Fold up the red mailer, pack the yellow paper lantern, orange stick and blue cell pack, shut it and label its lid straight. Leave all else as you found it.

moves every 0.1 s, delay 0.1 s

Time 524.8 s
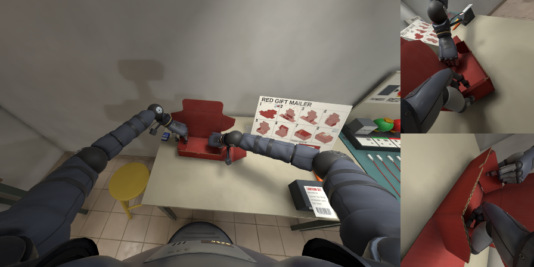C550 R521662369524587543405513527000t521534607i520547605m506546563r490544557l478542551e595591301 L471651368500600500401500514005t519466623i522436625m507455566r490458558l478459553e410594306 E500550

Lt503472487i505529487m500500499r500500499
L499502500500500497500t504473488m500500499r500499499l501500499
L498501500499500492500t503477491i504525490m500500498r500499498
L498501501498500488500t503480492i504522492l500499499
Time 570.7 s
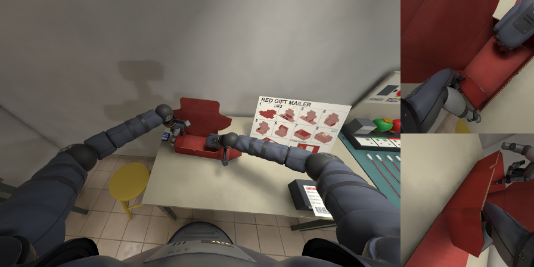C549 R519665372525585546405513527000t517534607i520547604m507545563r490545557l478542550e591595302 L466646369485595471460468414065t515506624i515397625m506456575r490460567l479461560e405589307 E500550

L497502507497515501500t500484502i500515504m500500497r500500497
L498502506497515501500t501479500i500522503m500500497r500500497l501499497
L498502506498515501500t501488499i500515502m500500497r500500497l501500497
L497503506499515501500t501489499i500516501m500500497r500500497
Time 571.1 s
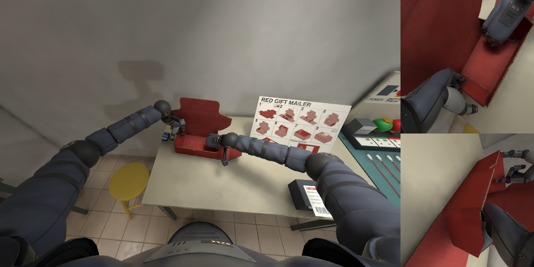C549 R519665372525585546405513527000t517534607i520547604m507545563r490545557l478542550e591595302 L464645371478593471442464427037t515485626i516411628m506456571r490460563l479461556e407588309 E500550

L497504506500515500500t499513498i498493497m501500500r500500499l500500499
L497504505501515499500t499515499i498496496m500500505r500499504l499499504
L498503505501514498500t499511499
L499503506501514498500i499502497
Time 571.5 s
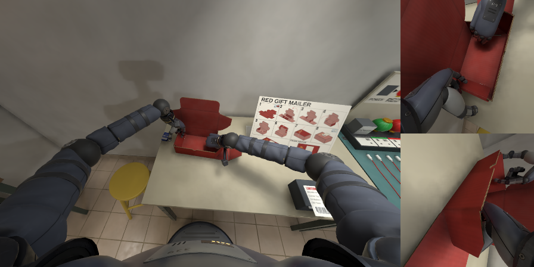C549 R519665372525585546405513527000t517534607i520547604m507545563r490545557l478542550e592595302 L463646372472594478427465442045t515493625i515410625m506456572r490460563l479460557e408587310 E500550

L500503506501515499500i499503500r500500502l501501502
L500503506500515499500t500493500i500509501m500500499r500501500l501501500
L501503506500515498500t500493500i500509502m500500497r500500498l501500498
L501504505500515498500t500492500i500509501r500500497e503496504
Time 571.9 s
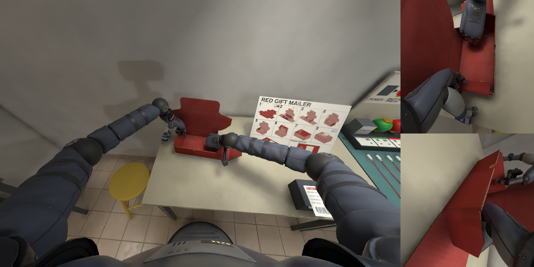C549 R519665372525585546405513527000t517534607i520547604m507545563r490545557l478542550e592595302 L463647374470594486415467459040t515490625i515414625m506456574r490460566l479461559e409587311 E500550

L501504505500514499500t500494499i500508500m500500497r500500497l500500498
L501503504500514498500t501495500i501507500r500500498l500500498
L501504504501515497500t501495500i501508500m500500498r500499498
L500504504501515496500t501495500i501508500
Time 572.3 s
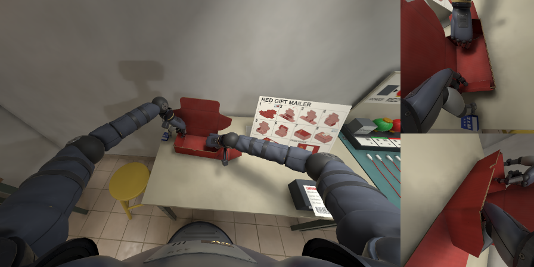C549 R519665372525585546405513527000t517534607i520547604m507545563r490545557l478542550e592595302 L464647375471596494407471479030t515483624i515420625m506456570r490460562l479461556e410586312 E500550

L500504504500514495500t500495499i500508499
L501504503499514495500t500495499i500508499
L502504503499515496500t500495499i501508499
L502504503500515496500t500496500i501507499
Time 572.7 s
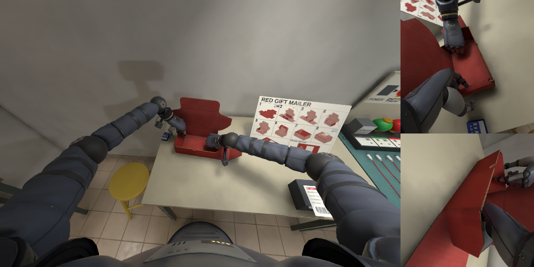C549 R519665372525585546405513527000t517534607i520547604m507545563r490545557l478542550e592595302 L464648376478597500403478501021t516477623i515426625m506456569r490459561l479460556e412587313 E500550

L502503503500513495500t500496500i501506499
L501503502499509495500i500506499
L502503501498504495500t500497500
L502503500498501496500t500497500i500505500
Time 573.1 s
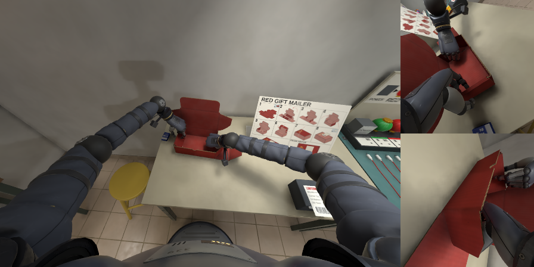C549 R519665372525585546405513527000t517534607i520547604m507545563r490545557l478542550e592595302 L465648376485599503403485517014t516472623i516431624m506456569r490459561l479460556e415587314 E500550

L501503501499500496500i500505500
L500503502t499497500
Lt499497499i500505499
Lt500497499i501506499
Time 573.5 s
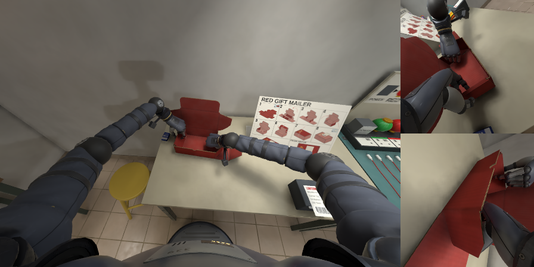C549 R519665372525585546405513527000t517534607i520547604m507545563r490545557l478542550e592595302 L466649375490599502402490518009t516469623i515434625m506456569r490459561l479460556e415588313 E500550

Lt500497499m500500501
Lt500498500
hold
hold
Lt500499500i500505499
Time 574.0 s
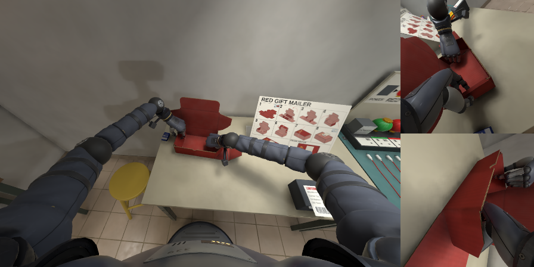C549 R519665372525585546405513527000t517534607i520547604m507545563r490545557l478542550e592595302 L466649375490599502402490518005t515466623i516435625m506456570r490459561l479460556e415588313 E500550

hold
L500502502t500499500i500506499
R504516499 Lt500497500i501507499
R503512499 Lt500496499i501508498m500500499
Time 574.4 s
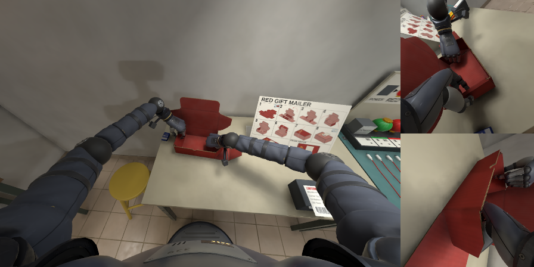C549 R519665372525585546405513527000t517534607i520547604m507545563r490545557l478542550e592595302 L466649375490599502402490518004t515466623i515436625m506456570r490459561l479460556e415588313 E500550

R502507500499500500500 L500502503t500494499i501509498r500500499l500499499
R500502500500500500500 Lt500493498i501510497m500500498
R500499500 Lt500493498i501511497r500500498
R500499500 Lt501492498i502511497m500499498l500500499
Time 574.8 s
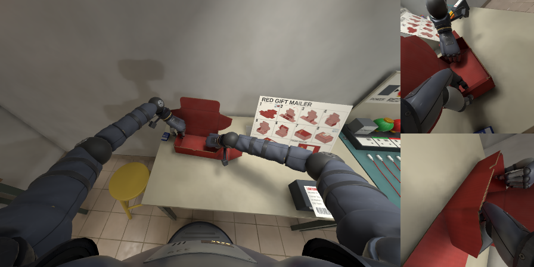C550 R519664370526586545405515527000t517534607i520548605m507546563r490544558l478542550e592594301 L466649375490599502402490518000t515462622i516439624m506457568r490459561l479460555e415588312 E500550

Lt501492497i502511496
R500499500501500501500 Lt501491497i502512496r499499499l500500499
Lt501489496i502513495m500500499r499499498l500499499
Li502514495m500500498l500499498
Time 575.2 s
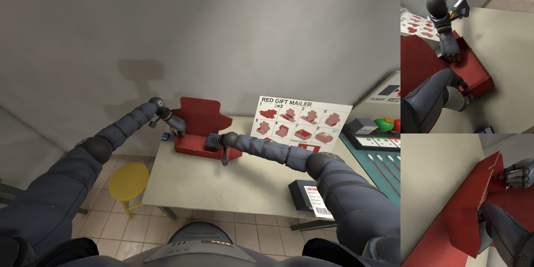C550 R519664370526585545405514527000t517534608i520548605m507546563r490544558l478542550e592594301 L466649375490599502402490518000t516461622i516441624m506456566r490458559l478460554e415588312 E500550

Lt501487495i502515494r500499498
Lt501488496i502515495m500499498
Ri504486488 Lt501489497i502513496l500500499
L500500499t501491497i502511496r500499499
L500500498t501494498i502509497m500500499
Lt501497499i501506498
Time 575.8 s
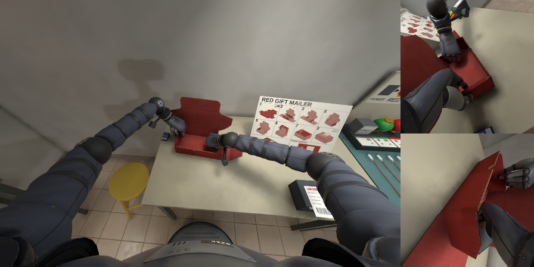C550 R519664370526585545405514527000t517534608i520548605m507546563r490544558l478542550e592594301 L466649375490599502402490518000t516461623i516441625m506455563r490457557l478459552e415588312 E500550

Lt501500500i500503499
Lt500501500i500501499m500500501r500501500l501500500
Li500501500m500501503r500501502l501501502
Lt500494498i501507498m500501504r500501503
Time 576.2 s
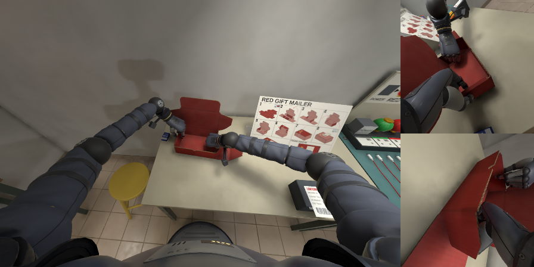C550 R519664370526585545405514527000t517534608i520548605m507546563r490544558l478542550e592594301 L466649374490599502402490518000t516463623i516440625m506455563r490457557l478459551e414588311 E500550

Lt501486495i502516495m500501502r500501502
Lt502482493i503520492m500500499r500500499l500499499
Lm500499498
Lt502483493i503519492m500499498r500499498
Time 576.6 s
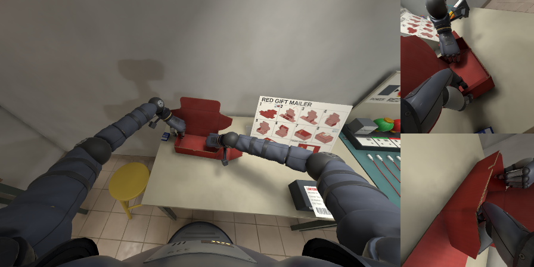C550 R519664370526585545405514527000t517534608i520548605m507546563r490544558l478542550e592594301 L466649374490599502402490518000t516461622i516442625m506456566r490458559l478459553e414588311 E500550

Lm500499498r500499498l500500499
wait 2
L500503500
L500506499
L500507499
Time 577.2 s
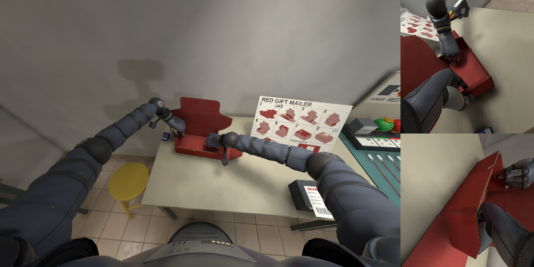C550 R519664370526585545405514527000t517534608i520548605m507546563r490544558l478542550e592594301 L466650374490599502402490518000t516461623i516442624m507455563r490457556l478459551e415588311 E500550

L500508498
L499510498
R500500501 L499512498
hold
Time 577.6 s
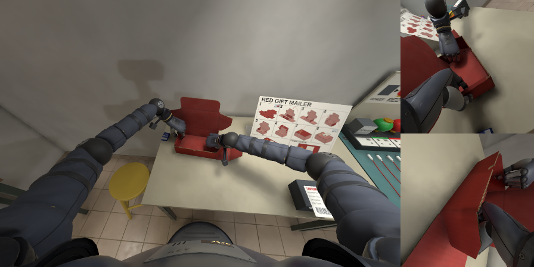C549 R519664371526585545405515527000t517534608i520548605m507546563r490544558l478542550e592594301 L466650375490600503402490518000t515461623i516443624m507455563r490457556l478459551e415589312 E500550

hold
L498513498
L497515498
L497516497
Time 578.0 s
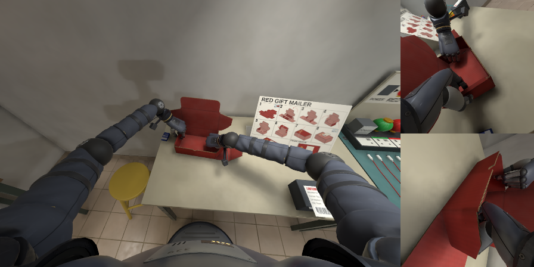C549 R519664371526585545405514527000t517534608i520548605m506546563r490544558l478542550e592594302 L467651375491600503402490518000t516462623i516444624m507455563r490457556l478459551e415589312 E500550

L496518497
L496518498
L496518498
L495520497
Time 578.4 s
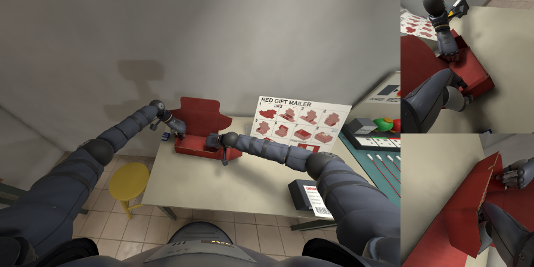C549 R519664371526585545405514527000t517534608i520548605m506546563r490544558l478542550e591594302 L466652375491600503402491518000t515462623i516444623m507455562r490457556l478459551e415590312 E500550

L495521497
hold
hold
hold
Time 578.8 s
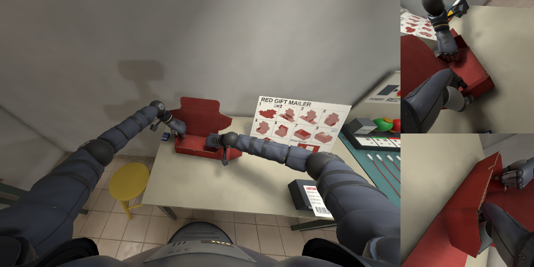C549 R519664371526585545405515527000t517534608i520548605m506546563r490544558l478542550e591594302 L467653375491600504402490518000t515463623i516445623m507454560r490457556l478459551e415590312 E500550

L494521497
L493522497
L493524497
L492525497
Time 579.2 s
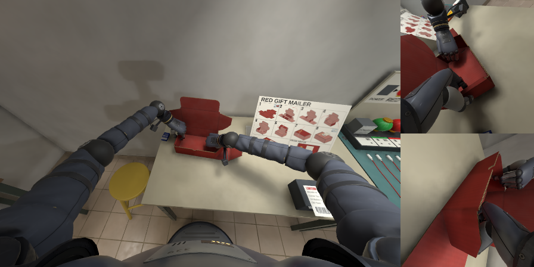C549 R519664371526585545405515527000t517534608i520548605m506546563r490544558l478542550e591594302 L466653375491600504402490518000t515464623i517446623m507454560r490457556l478459551e415590312 E500550

L491527497
L491528497
hold
Rt502524485
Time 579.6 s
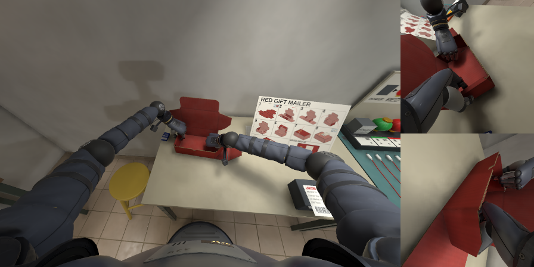C549 R519664371526585545405515527000t517534608i520548605m506546563r490545558l478542551e591594303 L466653376491599504402490518000t515465623i517446623m507455559r490457556l478459551e416590313 E500550

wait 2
L491526497t501489497i501507498m500500502
L492526497t500499500i500501500m500500501
Lt500501500i500498500
Lt500501499i499497500m500500502
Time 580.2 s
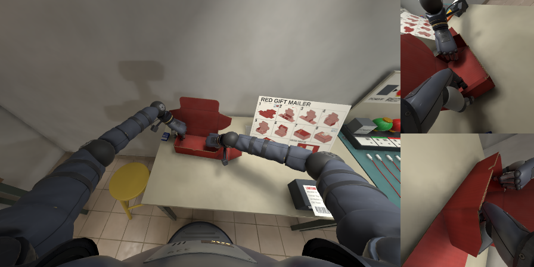C549 R518664371526585545405515527000t517534608i520548605m506546563r490545558l478542551e591594303 L467654376490599504402490518001t515467624i517447623m506455557r490457556l478459551e416591312 E500550

Lm500499504
Li500499500r500500501
Lt501498499i500499500m500499506l500500501
Lm500499507
Lt501497500r500501501
